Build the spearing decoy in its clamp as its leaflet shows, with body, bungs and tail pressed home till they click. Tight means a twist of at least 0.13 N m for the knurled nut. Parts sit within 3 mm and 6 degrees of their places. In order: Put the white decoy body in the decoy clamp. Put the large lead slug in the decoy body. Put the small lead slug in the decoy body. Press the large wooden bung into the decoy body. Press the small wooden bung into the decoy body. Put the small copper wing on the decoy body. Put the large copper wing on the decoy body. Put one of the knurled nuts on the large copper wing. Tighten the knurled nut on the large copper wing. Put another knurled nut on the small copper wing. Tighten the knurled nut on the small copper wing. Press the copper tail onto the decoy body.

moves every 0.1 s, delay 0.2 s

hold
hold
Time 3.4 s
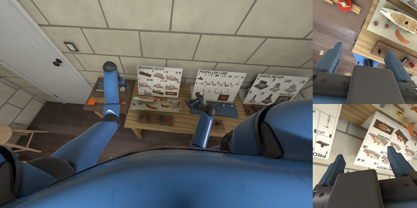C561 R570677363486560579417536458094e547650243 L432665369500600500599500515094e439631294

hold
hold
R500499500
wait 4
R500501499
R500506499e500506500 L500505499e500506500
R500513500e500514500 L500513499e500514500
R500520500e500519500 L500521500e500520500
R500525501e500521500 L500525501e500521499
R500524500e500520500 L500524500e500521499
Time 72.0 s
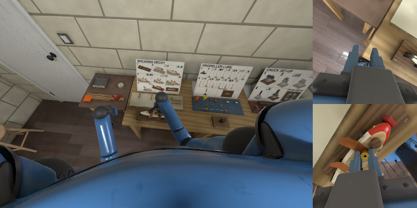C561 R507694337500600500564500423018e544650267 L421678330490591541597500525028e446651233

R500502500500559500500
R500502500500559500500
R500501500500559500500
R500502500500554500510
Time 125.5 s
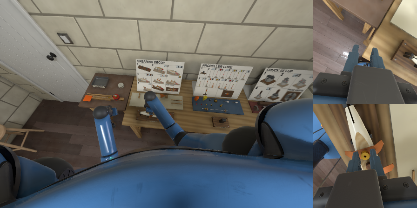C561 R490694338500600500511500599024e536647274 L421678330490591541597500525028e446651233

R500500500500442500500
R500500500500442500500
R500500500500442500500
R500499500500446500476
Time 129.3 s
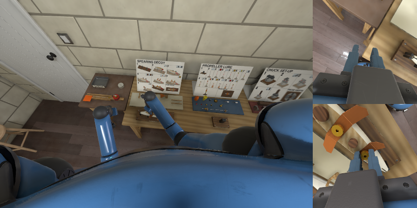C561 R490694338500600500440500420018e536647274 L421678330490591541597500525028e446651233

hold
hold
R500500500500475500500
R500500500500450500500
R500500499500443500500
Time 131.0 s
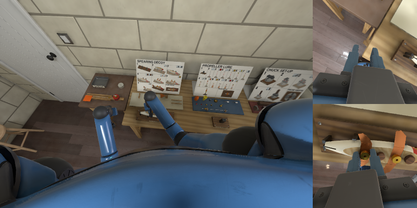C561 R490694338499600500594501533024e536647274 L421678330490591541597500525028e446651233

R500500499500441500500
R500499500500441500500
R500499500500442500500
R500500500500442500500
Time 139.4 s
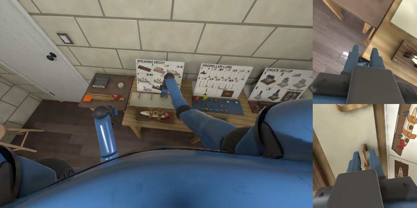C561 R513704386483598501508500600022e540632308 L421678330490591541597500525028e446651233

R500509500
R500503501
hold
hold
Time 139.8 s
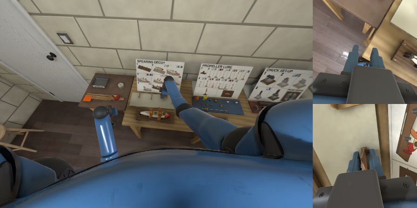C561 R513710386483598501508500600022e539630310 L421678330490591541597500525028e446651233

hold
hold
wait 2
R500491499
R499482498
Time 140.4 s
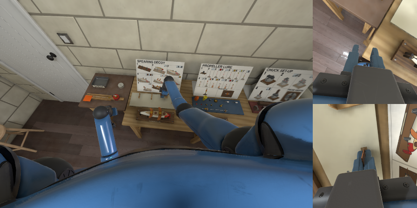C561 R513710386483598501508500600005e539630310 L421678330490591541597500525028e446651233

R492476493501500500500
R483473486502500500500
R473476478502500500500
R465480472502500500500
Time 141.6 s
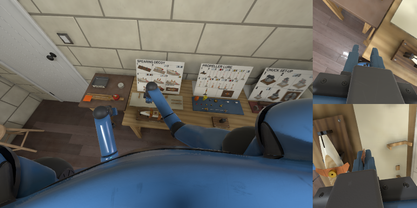C561 R480692359484598510509492599005e531643286 L421678330490591541597500525028e446651233

R467510474
R475515479502500501500
R483516486
R490514492501500500500
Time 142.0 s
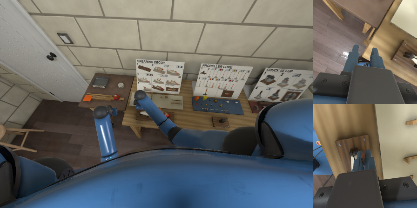C561 R464694346484598513509488599005e527644280 L421678330490591541597500525028e446651233

R496509497
R499505499
R500503500
hold
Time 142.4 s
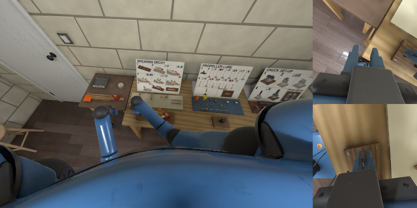C561 R459700342484598515509486599005e526644278 L421678330490591541597500525028e446651233

R500499500
hold
hold
hold
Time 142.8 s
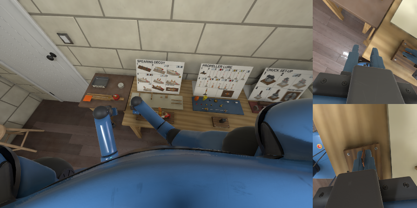C561 R459701342484598515509486599005e526644278 L421678330490591541597500525028e446651233

R501502500
R501504499
R501504499
R500503500
R500502499
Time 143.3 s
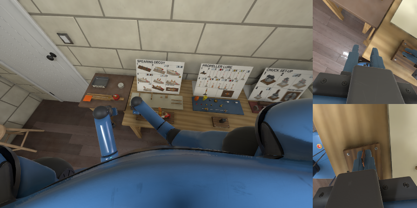C561 R459701342484598515509486599005e526644278 L421678330490591541597500525028e446651233

hold
R500502498
R500502497
R500502498497500501500
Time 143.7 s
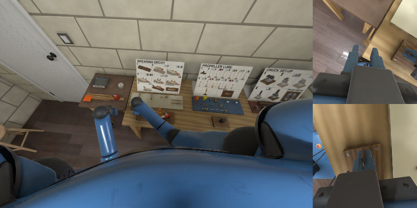C561 R459702342484598515509486599005e526644278 L421678330490591541597500525028e446651233

R501501498494501501500
R502502499491501501500
R503502499490500501500
R502501499494500501500
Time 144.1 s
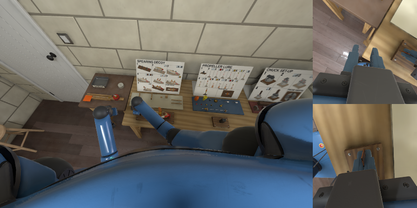C561 R459702341483598511509490599005e526644279 L421678330490591541597500525028e446651233

hold
hold
R500503500
R499506500
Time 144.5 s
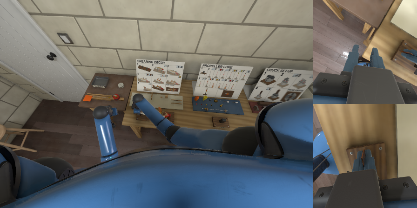C561 R460703341482598502509500600005e525642282 L421678330490591541597500525028e446651233

R499507500
R501507500
R503507500
R505509499500500500500
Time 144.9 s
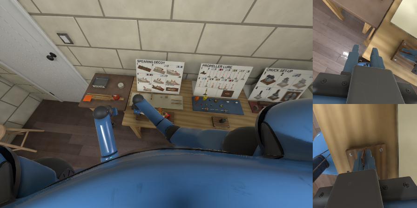C561 R459705341483598502509500600005e524642282 L421678330490591541597500525028e446651233

R505509499
hold
R505508499
hold
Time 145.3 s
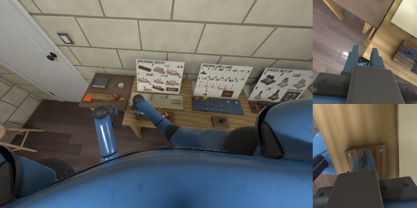C561 R460706342483599502509499600005e525642283 L421678330490591541597500525028e446651233

R505507499
R503503499
R500498500500500500500
R500497500
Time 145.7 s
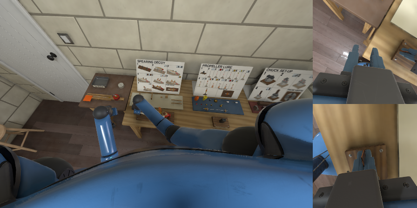C561 R459706342482598502509499600005e525642283 L421678330490591541597500525028e446651233

hold
hold
hold
R500498500500500499519
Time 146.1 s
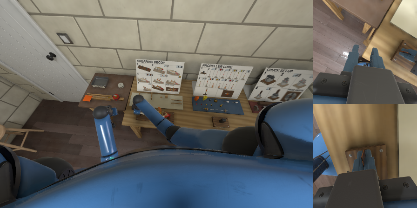C561 R459706341481598502509500600005e525642281 L421678330490591541597500525028e446651233

R500499500500500500500
hold
hold
hold
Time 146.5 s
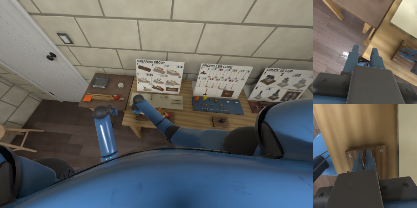C561 R459706341481598502509500600014e525642282 L421678330490591541597500525028e446651233

hold
hold
hold
R501490500
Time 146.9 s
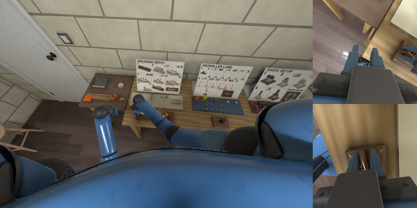C561 R459706341481598502509500600024e525642282 L421678330490591541597500525028e446651233

R501479500500501500500
R501472499501505501500
R501469498502510502540
R503465497503513503540
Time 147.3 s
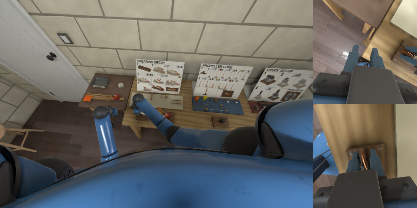C561 R459701341481598502509500600024e525642281 L421678330490591541597500525028e446651233

R506463496503514504540
R509466492503515505540
R512471489502515505540
R516479485502515505540
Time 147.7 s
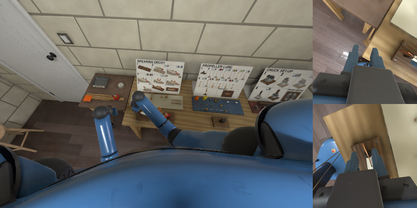C561 R461686340478597510527496596038e528645278 L421678330490591541597500525028e446651233

R520486480502515505527
R525493475502515506500
R528498474502514506500
R526502476502512505500
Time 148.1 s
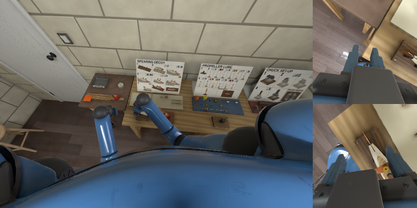C561 R468676333474595519549496587094e536648269 L421678330490591541597500525028e446651233

R521505480501510505500
R515507486501508504500
R509507491500506502500
R504504496500503501500
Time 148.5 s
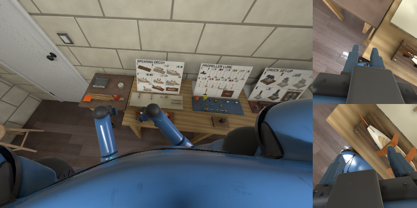C561 R479676323470591527565499576094e550651255 L421678330490591541597500525028e446651233

R501502499
hold
hold
hold
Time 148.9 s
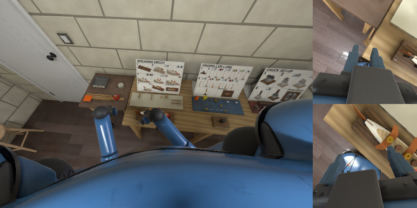C561 R481678321470591530570500572094e554651251 L421678330490591541597500525028e446651233

hold
hold
hold
hold
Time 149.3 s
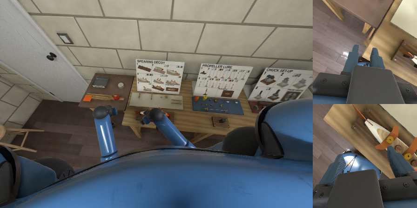C561 R481678321470591529569500572094e554651251 L421678330490591541597500525028e446651233

hold
hold
hold
hold
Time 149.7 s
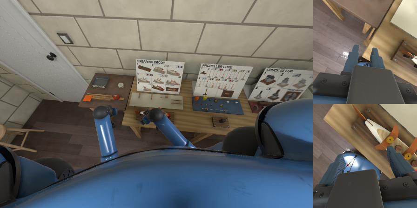C561 R481678321470591529569500572094e554651251 L421678330490591541597500525028e446651233

done
